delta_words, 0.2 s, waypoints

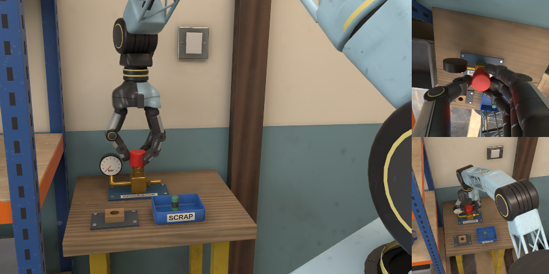R -162 287 933, 0 100 -1, 95 0 33, 36, tips 0 -29 176, 30 17 178, 0 30 180, -30 17 178. Camera 398, 1 25 97, 100 -3 0

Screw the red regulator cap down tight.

R down 1 away 1 cw 25 close 15t500514495i500500500m500487497r500500500
